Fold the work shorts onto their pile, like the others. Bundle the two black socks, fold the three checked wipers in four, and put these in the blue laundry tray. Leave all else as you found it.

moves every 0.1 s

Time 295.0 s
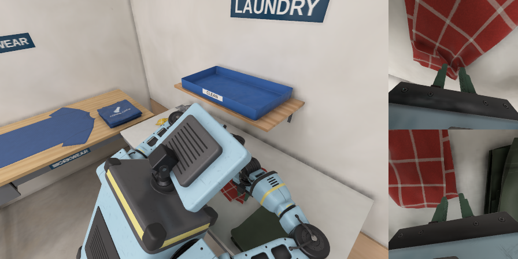C536 R554706388497600502571504430027e583658315 L565701439530592525421510560028e477634451

L501500499e499512504
Le498521507
Le497524508
Re500500499 L500499501e498524506
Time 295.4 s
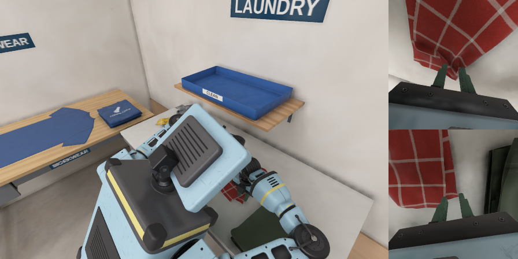C536 R554707388497600502571504430027e583658315 L565701439530592525421510560028e477640453

Le498529506
L500501501500500500500e498524504
Le501514501
Re500497501
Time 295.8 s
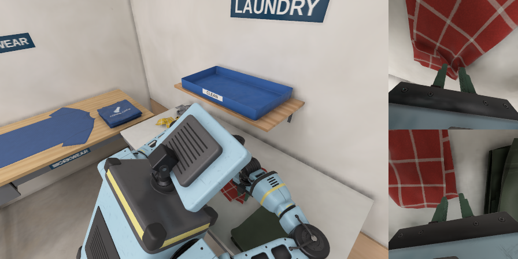C536 R554707388497600502571504430027e583658315 L565701439530592525421510560028e477650455

hold
hold
hold
hold
R500500501 L499500500 B500500499
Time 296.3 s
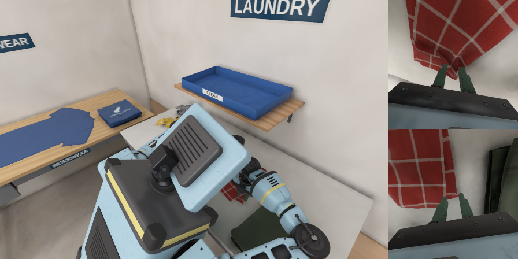C536 R554706388497600502571504430027e583657315 L565701439530592525421510560028e477650455

R499500502500499500500 L497500502 B500501497
R497500503 L495500503500499500500 B501502494
R496500503500498500500 L494500504500498500500 B501503492
R497500504500498500500 L493500505500498500500 B501503489
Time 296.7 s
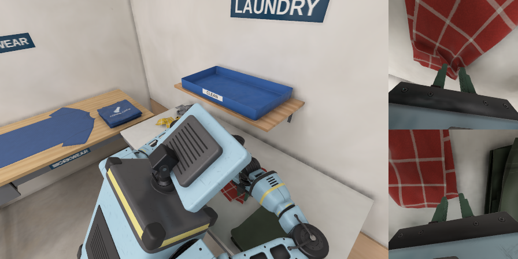C536 R554707388497600502571504430027e582657315 L564701439530592525421510560028e477650456

R496500505500497500500 L491500506500497500500 B502503487
R495500506500497500500 L490500507500497500500 B502504486
R495500508500497500500 L489500509500497500500 B502505484
R494500508500496500500 L487500510500496500500 B502506482
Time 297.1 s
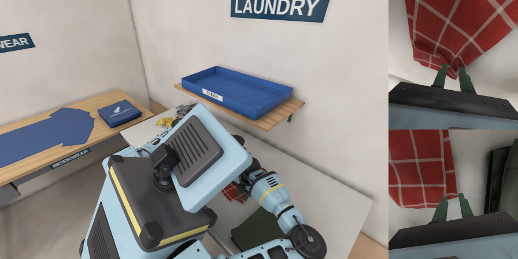C536 R554706388497600502571504430027e580657315 L564701440530592525421510560028e479650460

R493500508500496500500 L486500509500496500500 B502506480
R492500509500496500500 L485500510500496500500 B503506479
R492500509500496500500 L485500510500496500500 B503506479
R493500510500495500500 L484501511500495500500 B503506478
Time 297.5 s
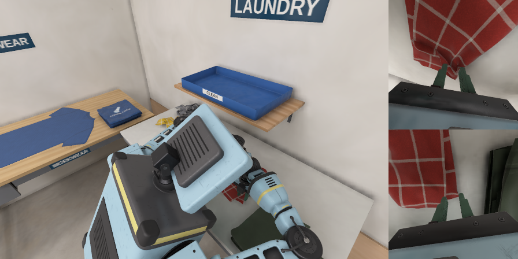C536 R554707388497600502571504430027e577657314 L564701440531592525421510560028e481650464

R492500510501495500500 L483500511500495500500 B503507477
R491500510501495500500 L483500511500495501500 B503507476
R492500510500496500500 L484500512500495501500 B503507477
R492500509500496500500 L484500511500496500500 B503506477
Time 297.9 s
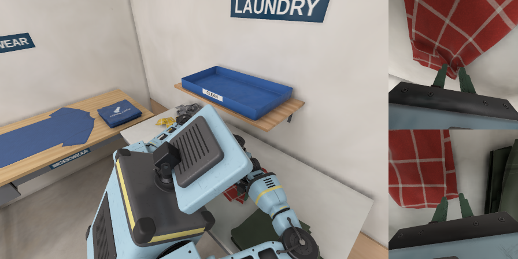C536 R554706388497600503571504430027e574658313 L564701440530592525420510560028e484650469

R492500509500495500500 L484500511500496500500e486496509 B503506477
R493500509500495500500 L484500511500495500500 B503506478
R493500509500496500500 L485500510500495500500 B502506479
R493500509500496500500 L486501509500496501500 B502506480
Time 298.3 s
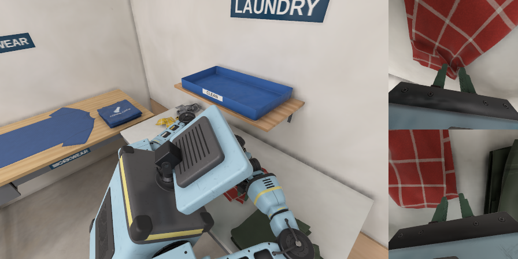C536 R554707388497600503572504430027e570657312 L564701440530592525420510560028e487649474

R493500507500497500500 L488500508500497500500 B502506482
R494500506500497500500 L489500508500497500500 B502505484
R495500507500497500500 L490500508500497500500 B502504485
R496500506500497500500 L491500506500497500500 B502504487
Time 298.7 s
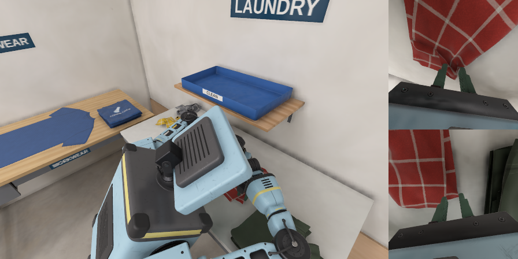C536 R554706388497600503571504430027e568657312 L564701440531592525421510560028e490650477

R497500504 L492500505 B502503489
R497500503500498500500 L494500504500498500500 B501503491
R498500502 L496500503 B501502493
R498500502 L497500502 B500501496
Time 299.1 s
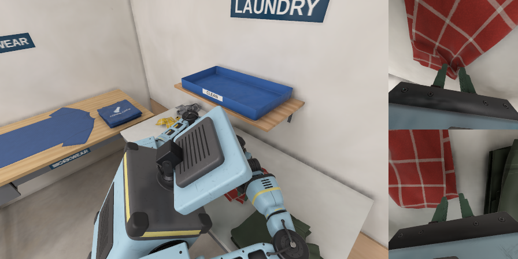C536 R554706388497600502571504430027e567657311 L565701440531592525421510560028e492650479

hold
hold
hold
hold
L516501495499502503500
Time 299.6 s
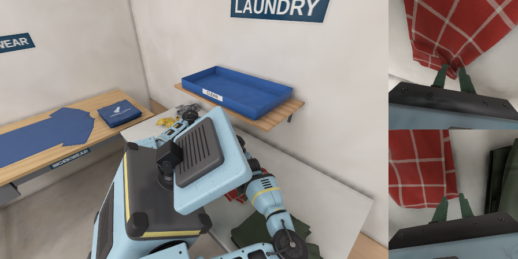C536 R554707388497600503571504430027e566657311 L564701440531592525421510560028e492650479

L532501490497505506500
L538503487497506507500
L537504488497506507500
L535504489496506507500
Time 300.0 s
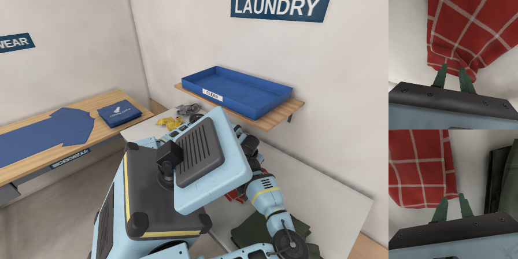C536 R554707388497600502571504430027e566657311 L579702435523596519425505566028e504651469

L534505490496505508500
L531508491496505510500
L528511492495504511500
L521510494496503508500
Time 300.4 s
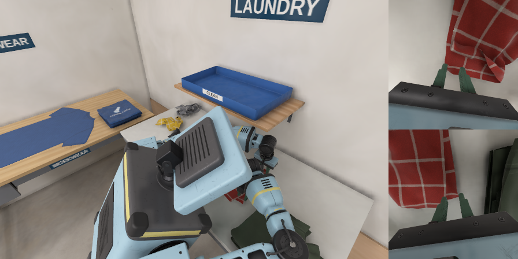C536 R554707388497600502571504430027e566657311 L593706430509599511430498571028e516653453

L510505496
hold
L499500501500500500500
hold
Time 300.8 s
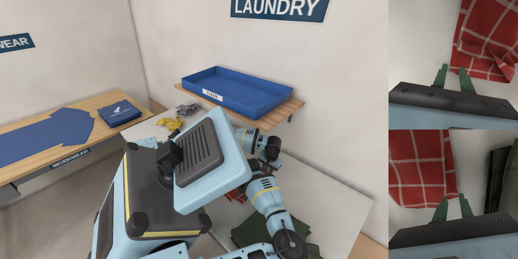C536 R554706388497600503571504430027e566657311 L595707429505599509431497572028e519654448

hold
R500506499 L503503503
R500512498 L506507507
R501514497 L507510508499500500500
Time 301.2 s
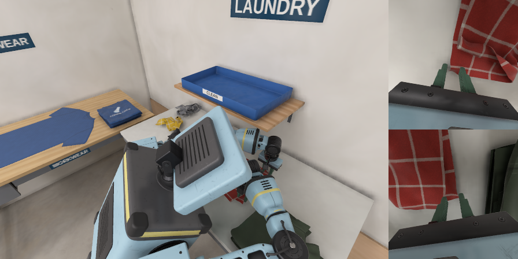C536 R554709388497600502571504430027e566659311 L596709431505599509431497572028e519655447

R501513497500499499500 L507509506
R500508499 L504504504
R500502500500500500500 L501501501500500500500
hold
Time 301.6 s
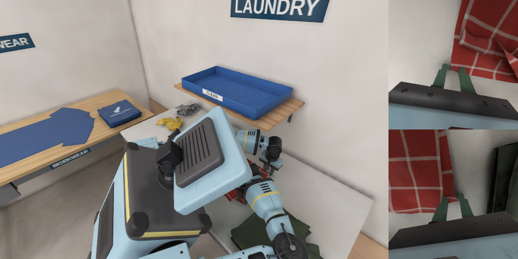C536 R554713387498600502572503430027e566660310 L598711433505600508431498572028e520656445

L500500500
hold
R500501500 L500501500
R500503500 L500503500
R500504500 L500504500
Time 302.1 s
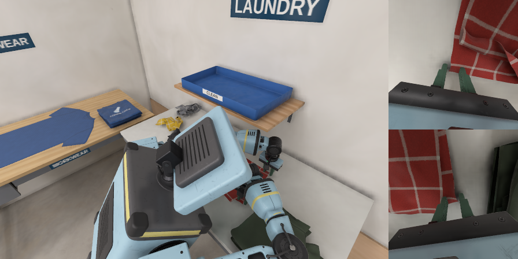C536 R554713387498600502572503430027e566661310 L598712433505600508431498572028e520656445

R500503500 L500504500
R500503500 L500504500
R500504500
R500504500
hold
L500505501
hold
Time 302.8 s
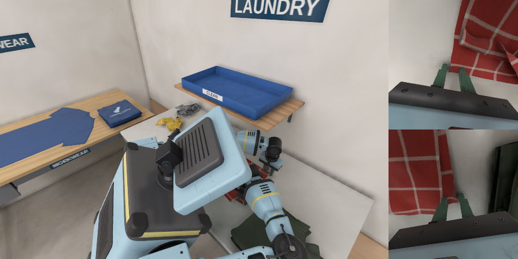C536 R554714387498600503572504430027e566661310 L598712433505600508431498572028e520657445

hold
R499504500499500500495 L500504501500500500494
R499504501
R498504501500500501490 L499504502500500501490
R499504501
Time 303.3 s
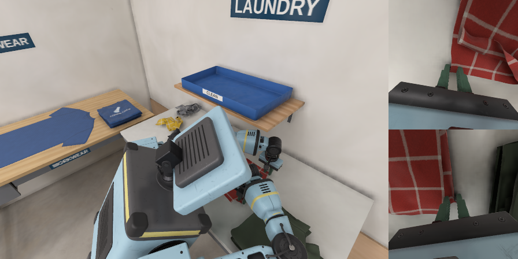C536 R554714388497600503572504430017e566661310 L598712433505600508431497572017e520657445

R499504501500500501493 L499504501501500501492
R499503501500500501500 L498504502
R499503501501500501497 L498505502501500501497
R499504501501500501500 L499504502501500502500
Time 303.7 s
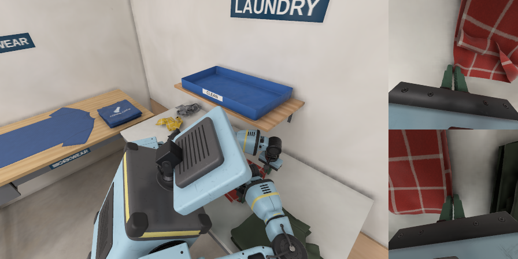C536 R553714388496600504572506430005e566662310 L597712434504599510431495572003e520656445

R498504501 L499504501501500502495
R498504502500500501500 L498504502
R498503502
L499505502
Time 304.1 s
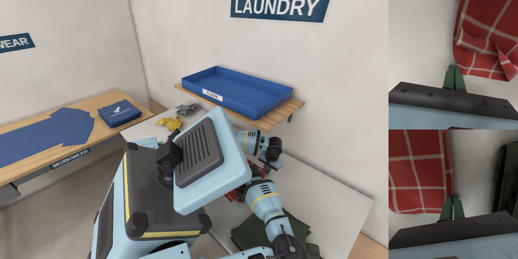C536 R553714388495600505571507430005e566662310 L597712434502599511431494572001e521656445

hold
hold
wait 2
R495500495499497499500 L489501500501497497500
R490496491499495497500 L478498498501494494500
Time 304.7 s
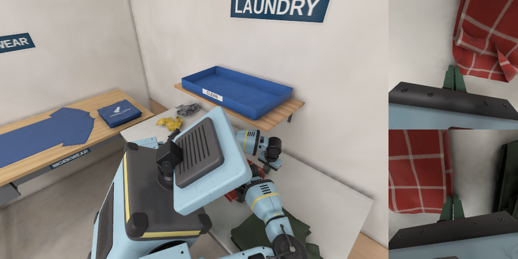C536 R553714388495600505572507431004e566662310 L597712434503599511430494572001e519656448

R488493489499494496495 L471495498501493492500
R488490487498493496500 L467491497501492491500
R490488486498491496500 L465489497501490491500
R491488487499489497500 L463488497500488493500e473493529
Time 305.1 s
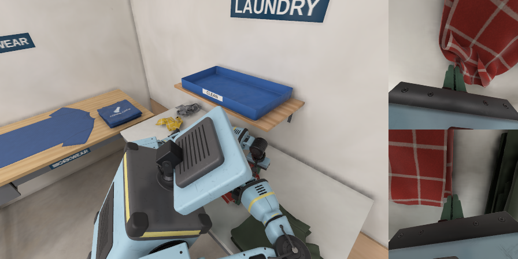C536 R547710383502600502580500440001e567659308 L582708433516598514421504561001e507656465

R492488488500487498500 L462488498499487494500
R494488487500485499500 L462488499498486495500
R495488487500484499500 L461488499497485497500
R496489489501484499500 L461488500497484497500
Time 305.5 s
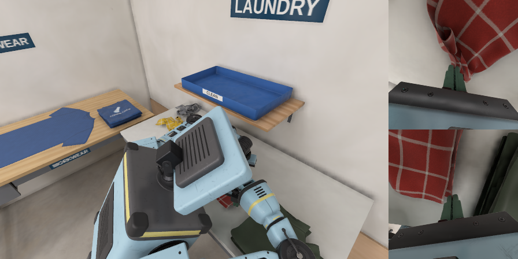C536 R544704377503600503591498459001e568656303 L565703432522596516411513544001e497654475

R497489490501485499500 L462488500497484497500
R497488493501484499500 L463488501496485497500
R497488496501484499500 L463488502495485498500e475493514
R496489499501484500500 L464488503494484499500
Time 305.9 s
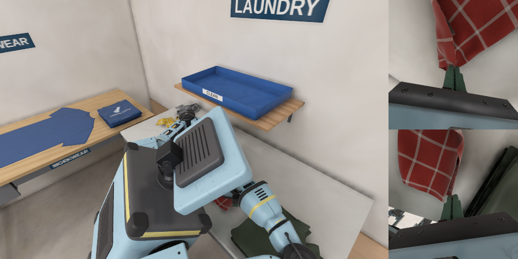C536 R543699374504600506598497482001e568653300 L549698433523596515404520522001e486652482

R495489501501484500500 L465488503493484500500
R494489503501484500500 L467489503492484500500
R495489504501486499500 L472490503494486500500
R497494502501492499500 L483494502497492501500
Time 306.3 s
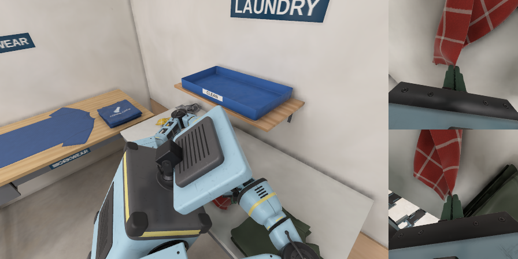C536 R540694375503600509600497505001e568651301 L535693434521597510402522497001e475651487

R500499500500497500500 L495498501499498501500
hold
R500500500
hold
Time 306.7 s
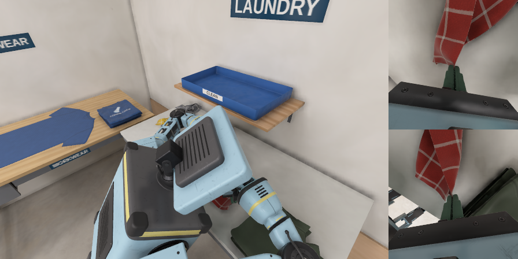C536 R540694375502600509600497507001e568651301 L534692435520597510402521495001e474651488

hold
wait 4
R501500500
L502500500 B499500501
R503500500500501500500 L504500500 B498500502
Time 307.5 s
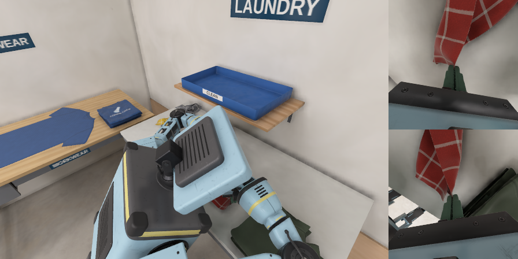C536 R540694375502600509600497507001e568651301 L534692435520597510402521495001e474651488

R504500499 L505500499500501500500 B497499503
R505500499500501500500 L507500499 B496499505
R507500498500501500500 L509500499500501500500 B494499507
R508500499500501500500 L511500499500502500500 B493499508
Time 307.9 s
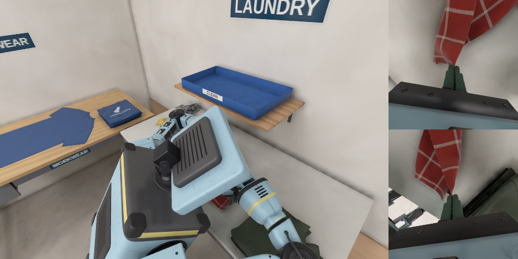C536 R541694375502600509600497507001e567651300 L534693435520598510402520495001e473651486

R508500499500502500500 L513500499 B492498508
R510500498500502500500 L515500498500502499500 B491498510
R513500497500502500500 L517500498500502499500 B489498511
R513499498500502500500 L518499499500502500500 B488498512
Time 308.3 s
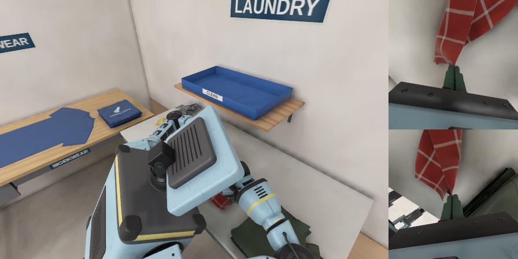C536 R541694375502600508600497507001e565651299 L535693435520597509402521495001e469651483

R513499498500503500500 L519499498500503500500 B488497513
R515500498500503500500 L521500498500503500500 B487497514
R517500497501503500500 L523501498500503500500e514497494 B486497515
R516500497501503500500 L523500498500503499500 B486497516
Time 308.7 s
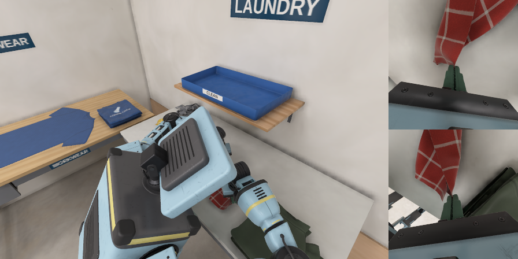C536 R541694375502600509600498507001e563652298 L535693435520598509402520496001e465651478

R516499497500503499500 L524499497500503499500 B486497516
R519499498500503499500e501496492 L525499498500503500500 B485497516
R519500497500503500500 L526500498500503500500 B484497517
R518500497500504500500 L526500497500504499500 B484497518
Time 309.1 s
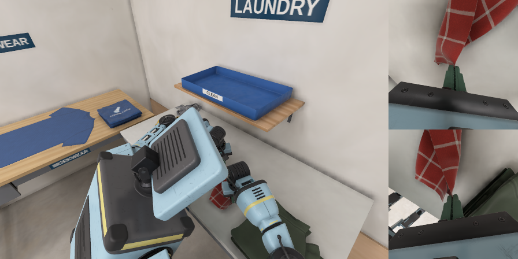C536 R541694375502600509600497507001e560651297 L535692435520598509402520496001e461650471

R518500497500504500500 L526500497500504499500 B483497518
R519500497500504500500 L526500497500503500500 B483497518
R519500496500503500500 L526500497500503500500 B484496518
R519500497500503500500 L526500497500504499500 B484496517
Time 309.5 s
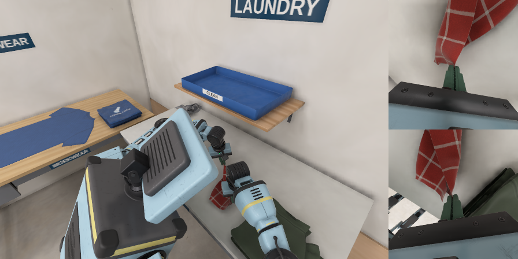C536 R541694375502600509600497507001e556652297 L535692435520598509402520496001e456651463

R519500497500503500500 L527500497500503499500 B484497517
R518499497500503500500 L525500498500503500500 B484497517
R517499497500504500500 L524500498500503500500 B485497517
R517500497500504500500 L524500497500503499500 B486497516
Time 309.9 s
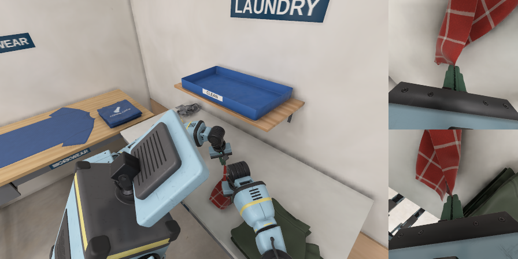C536 R541693375502600508600498506001e553652296 L535692435520598509402520496001e452651454

R517501498500503499500 L524500498501503499500e516496487 B486497515
R515500498500502499500 L522500498500503500500e517495486 B486497514
R514499497501502500500 L520499498500503500500 B487497514
R513499497501503500500 L519499498 B488498513
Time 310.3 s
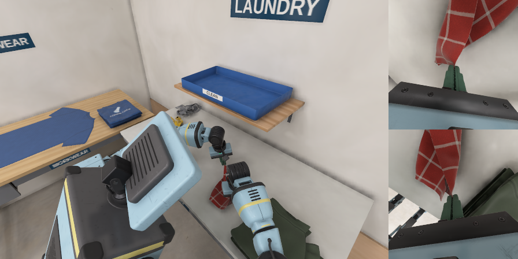C536 R541693375502600509600497507001e550652295 L536692435520598509402520496001e450649445

R513501498500503500500 L518500499500502499500 B490498512
R511501499 L515500499 B491498510
R510500499500501500500 L514500499500502500500 B491498509
R509500499500502500500 L513500498501502500500 B492499508
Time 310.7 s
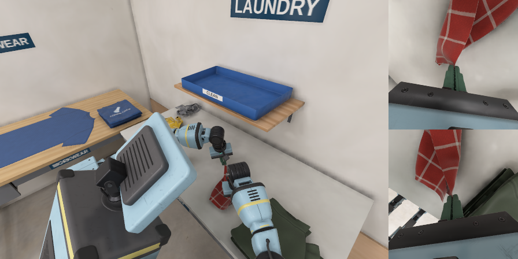C536 R542694375502600509600497507001e548652295 L536692434520598509402521496001e449649437

R507499499 L510500499 B493499507
R506500499500501500500 L508500501500501500500 B495499506
R505500499 L506500500 B496499505
L504500499
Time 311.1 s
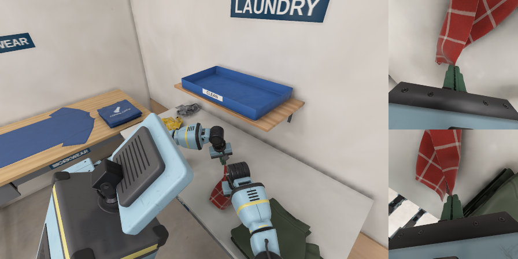C536 R541694375502600509600497507001e547652295 L536692435520598509402521496001e448649433

R501500500 L502500500 B499500501
hold
hold
hold
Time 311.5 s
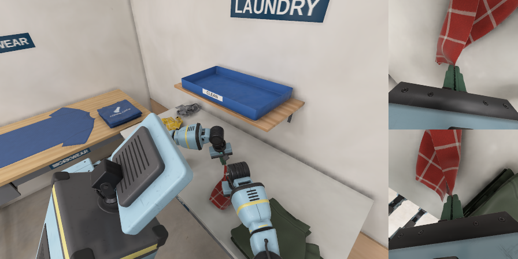C536 R541694375502600509600497507001e547652295 L536692435520598509402521496001e448649432

R498485498501495498500 L488485497498495500500
R495470496501491496500 L476470494495490500500
R493463496501490495500 L471463492494489500500
R493465496501489495500 L471464491494489500500
